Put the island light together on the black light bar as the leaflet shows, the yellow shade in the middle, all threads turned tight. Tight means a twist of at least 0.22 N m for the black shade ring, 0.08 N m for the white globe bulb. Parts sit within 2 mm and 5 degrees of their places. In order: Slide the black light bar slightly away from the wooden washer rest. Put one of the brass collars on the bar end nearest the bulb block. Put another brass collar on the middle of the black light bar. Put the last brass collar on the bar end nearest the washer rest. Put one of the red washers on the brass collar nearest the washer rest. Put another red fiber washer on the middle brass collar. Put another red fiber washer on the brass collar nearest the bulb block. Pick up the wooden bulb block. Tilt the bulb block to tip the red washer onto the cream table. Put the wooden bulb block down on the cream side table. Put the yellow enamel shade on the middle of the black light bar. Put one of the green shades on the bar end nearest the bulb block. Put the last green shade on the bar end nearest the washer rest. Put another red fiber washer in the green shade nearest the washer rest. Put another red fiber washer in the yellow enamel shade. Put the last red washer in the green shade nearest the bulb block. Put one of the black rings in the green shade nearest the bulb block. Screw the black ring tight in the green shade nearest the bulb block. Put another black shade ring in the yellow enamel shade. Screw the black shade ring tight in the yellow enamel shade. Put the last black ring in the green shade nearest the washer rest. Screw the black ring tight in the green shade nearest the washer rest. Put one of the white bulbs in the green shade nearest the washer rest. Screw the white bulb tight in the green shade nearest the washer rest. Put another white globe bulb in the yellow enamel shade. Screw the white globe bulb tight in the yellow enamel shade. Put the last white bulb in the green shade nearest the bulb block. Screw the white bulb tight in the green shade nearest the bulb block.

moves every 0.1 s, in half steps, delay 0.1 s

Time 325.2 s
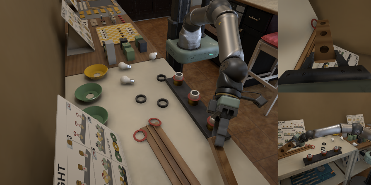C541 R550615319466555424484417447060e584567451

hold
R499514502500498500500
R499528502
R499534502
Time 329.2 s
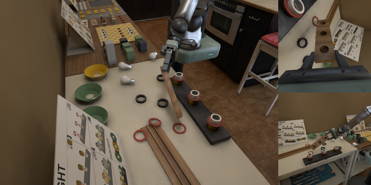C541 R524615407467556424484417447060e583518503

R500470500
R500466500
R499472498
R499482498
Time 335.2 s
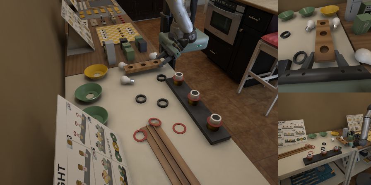C541 R522646475421556475471501596060e528539521

R498520501e478528484
R500514500e478526490
R502510499e483520493
R500506500
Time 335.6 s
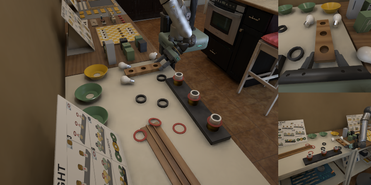C541 R522650475421556476470500595060e523544518

hold
hold
R500502500500500500514
hold
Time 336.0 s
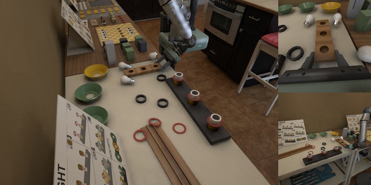C541 R522650475421556475470500596073e523545518

R500500500
hold
R500498500
R502482501
R507460504
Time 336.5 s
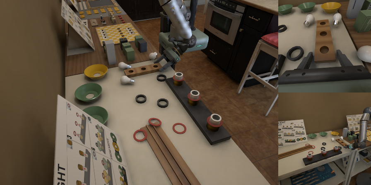C541 R522649475421556476470500596074e523543519

R511436503
R509420501500500500460
R505406503500500500460
R501396502500500500460
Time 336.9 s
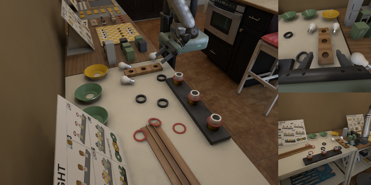C541 R524632476421556475470500595040e531530533

R500394500500502500484e579426599
R499398498
R499416498
R498440501
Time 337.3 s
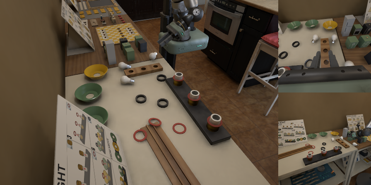C541 R524610476421556476471500596024e549516554

R500470500
R500490500
hold
hold
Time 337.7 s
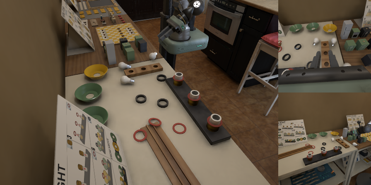C541 R524606476421556476471500596024e555514557

B501500500
B507500500
B520500500
B536500500
B548500499
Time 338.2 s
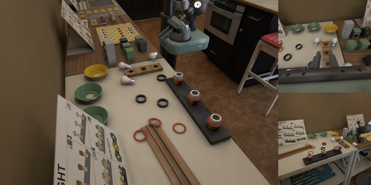C541 R526606471421556476471500596024e557514549

B552500499
B550500500
B543500500
B531500500
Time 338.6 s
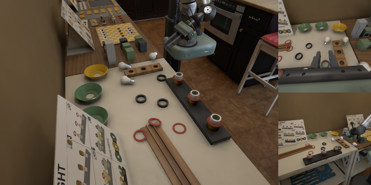C541 R533606449421556476471500596024e564514528

B515500500
hold
hold
hold
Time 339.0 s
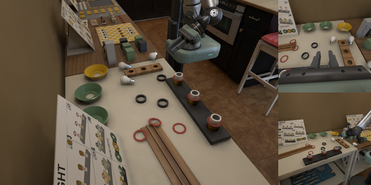C541 R534606443421556476471500596024e565514524

hold
hold
hold
R500498500
R498496499498502501500
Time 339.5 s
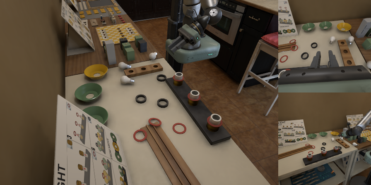C541 R534605444421556476471500596024e565514525

R496492499496504499500
R491486499494506500500
R491482499492508500500e504498507
R489478497490510501500e504498507
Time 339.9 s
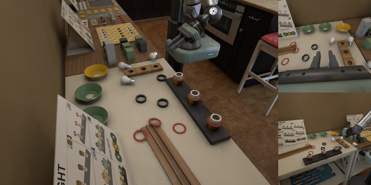C541 R533603443420555477476505597024e566514526

R487474498488510502500e511496509
R485470498487512500500e514496510
R483468499485514500500e516496510
R481466500484516501500e519498509
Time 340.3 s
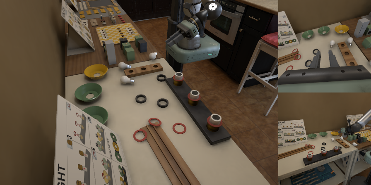C541 R529596443417552480485514598024e569513528

R481462500482516501500e524498509
R479460498482518501500e525498507
R481460500480520504500e528498504
R480458498480520504500e532498501
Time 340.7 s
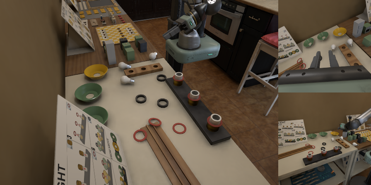C541 R525588442414549484498529596024e575512529

R479458500480520502500e533498498
R479458498478520503500e532498496
R479460498476520505500e533500492
R480464496478520505500e535502485
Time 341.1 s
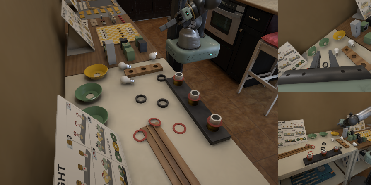C541 R520578442411544490512545589024e582512529

R480466496478522505500e533504479
R477470494478522505500e530504474
R481476491478522505500e529506470
R478480490478522503500e525508465
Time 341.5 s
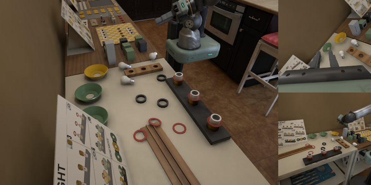C541 R515572441409540498525559577024e589513523

R476486489480522502500e520508463
R473492487480522504500e514510458
R471500486480520504500e507512454
R466506485482520501500e502514453
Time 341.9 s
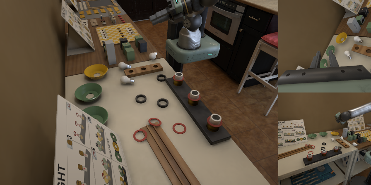C541 R509570438408539507535571561024e592516513

R464512486481522500500e495516449
R462520486481522500500e489516449
R459526488482522497500e482516449
R455532489482522497500e474518449
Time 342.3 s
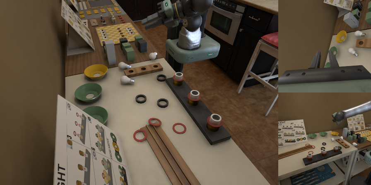C541 R501574435411541518545578544024e590519502

R451540492482522497500e468520451
R450544494484520495500e463522455
R448546495484520495500e456522459
R446550500482522495500e451522463
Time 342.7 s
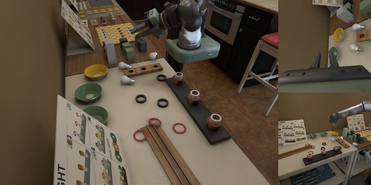C541 R489584433416547527553581525024e581524491

R445554504483524493500e448522466
R446554508483522491500e443522471
R447554510483522493500e441522478
R448554514483522493500e440524483
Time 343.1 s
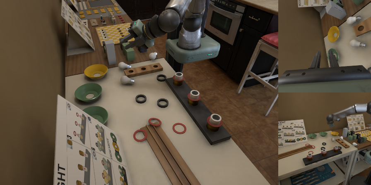C541 R477596435424555535560580503024e569530484

R450556515483522491500e441522487
R451552519483522493500e441522491
R453550518483522493500e440522495
R456548520485522492500e444522500
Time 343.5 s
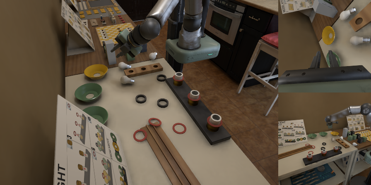C541 R466608439435565540564575482024e555535482

R461544522485520492500e447520504
R463542522485518492500e452516506
R465538521486518494500e454516508
R468534520488518493500e457516509
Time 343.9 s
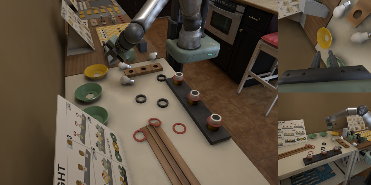C541 R458617444445572541563569464024e544539483

R472532519488516495500e461516510
R476526518488514495500e466512512
R480522517490512495500e470510511
R481518514493510496500e474510510
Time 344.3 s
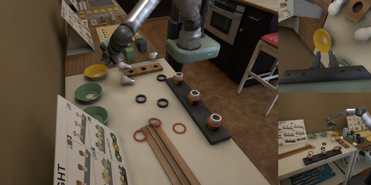C541 R452623448453578541561562451024e536542485

R486516510495508497500e480508508
R490512509496508499500e485506507
R492508507496506499500
hold
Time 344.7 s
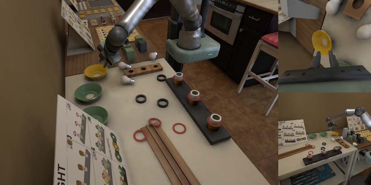C541 R449626450456580541559560446024e532544487

hold
R500500500
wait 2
R499524502
R495548506
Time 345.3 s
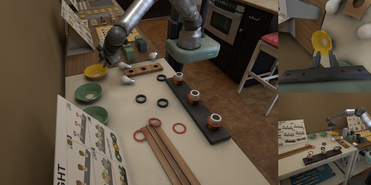C541 R449627450456580540559560445024e532544486

R492564509
R493570511
R487566512
R483552513
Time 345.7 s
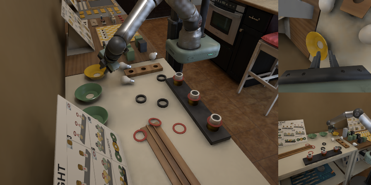C541 R448641452456580541559560446024e529550483

R486534515
R489522512
R494510506
hold
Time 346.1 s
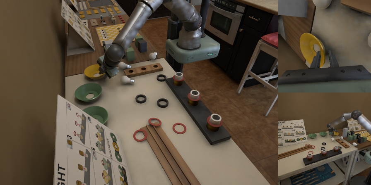C541 R445648455456580540559560445024e526553483

hold
R500500500500500500476
hold
hold
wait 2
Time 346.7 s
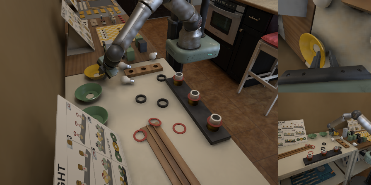C541 R444649455456580540559560445003e526553483

hold
hold
hold
R503476497
R514450491500496500500
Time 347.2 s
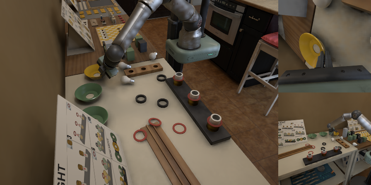C541 R445647455456580540559559445002e527552483

R544438478500492500500e531456518
R573444465499490498500
R595460454499490498500
R608478448500490500500
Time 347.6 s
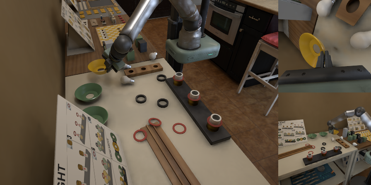C541 R459635448454581536564558449002e536541486

R611486445502488499500
R611484445501488498500
R611486445499488498500
R613486445500486500500
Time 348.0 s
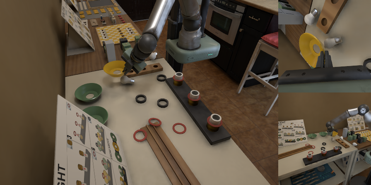C541 R484632435452582532568558456002e549536484

R613486447500486500500
R611486447500486500500e540490494
R611486445500486500500
R611486445500486500500
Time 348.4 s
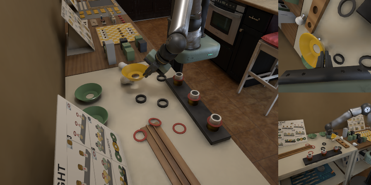C541 R510629423448581526573558464002e559533482

R611486445500486500500
R611486445500486500500
R611486445500486500500
R611486445500488500500
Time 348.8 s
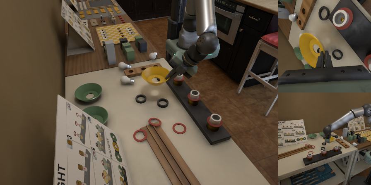C541 R535626411446582520577558472002e569534478

R611486445501488502500
R611486447501488502500e539522469
R609486448500488500500
R596492452500490500500
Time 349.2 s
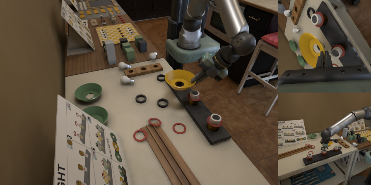C541 R559622398444581516578558479002e578539471

R569510466501492502500
R536524483501494502500
R512518492
hold
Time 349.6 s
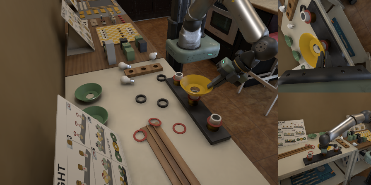C541 R570626393443581513579559483002e583544467

R500500500
hold
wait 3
R499498502
hold
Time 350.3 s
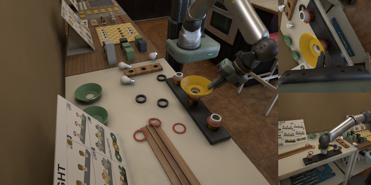C541 R570626393443581513579559483002e583544467

hold
hold
R502502499
R502508499
R502510499
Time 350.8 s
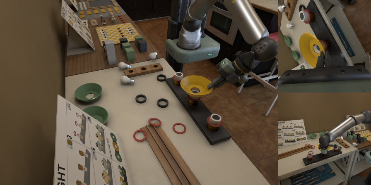C541 R570626393443581513579559482002e583544467

R500510500
R500510500
R500512500
R500512500
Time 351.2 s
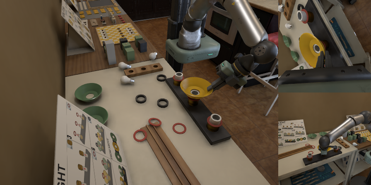C541 R570629393443581513579559483002e583545466

R500510500
R500510500
R500510500
R500510500
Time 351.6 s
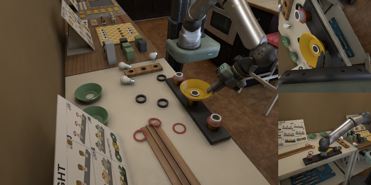C541 R570631393443581513579559482002e583546465

R501510502
R500512500
R500510500
hold
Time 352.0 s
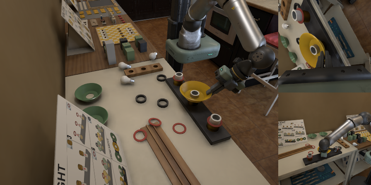C541 R570634393443581513579559483002e583547464

hold
hold
R500500500500500500520
hold
hold
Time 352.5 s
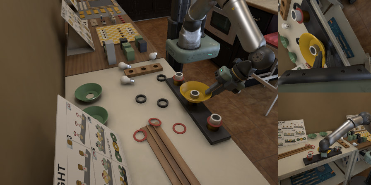C541 R570634393443581513579559483022e583547464

hold
R502496499
R513482496
R522464495
R513450496
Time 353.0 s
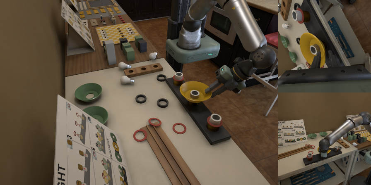C541 R572631393443581513579559483022e585546465

R487448500500502500500
R440470508500504500500e467482516
R398494515500504500503e449482518
R379504516500504500500e447484518
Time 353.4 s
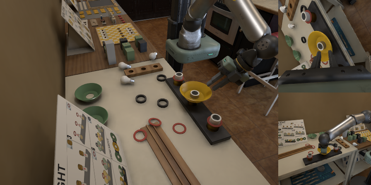C541 R564623394443581514579559481024e579542469

R381502515500504500500
R380502518500504500500
R378504518500504500500
R380502518500506500500
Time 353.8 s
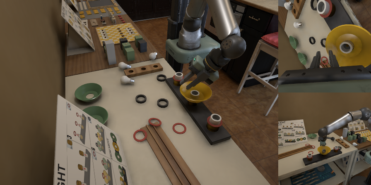C541 R537624398444581516578559479025e568540472

R379502516
R379502516498504501500e448508508
R380502518499506502500e445512506
R380502518501506502500
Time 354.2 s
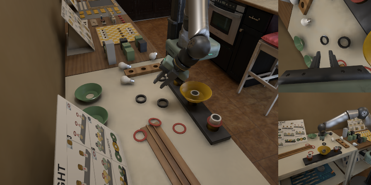C541 R510624402444581518577559475025e557542473

R379502516500504500500
R379504516500504500500
R380502518501504502500
R382502517499504502500
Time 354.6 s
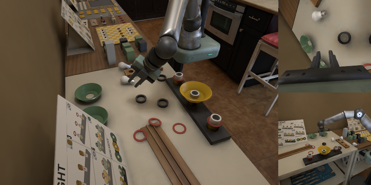C541 R482625406445581521576559473025e545548473

R382506517498504501500
R390518515500504500500
R407530512501504502500
R445540506
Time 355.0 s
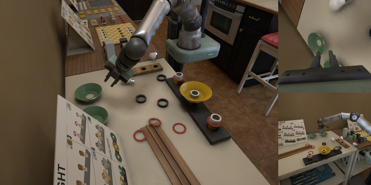C541 R457628410445581523575559470025e534560471

R478540503498502501500
R496524501
Re495500504
R502500499
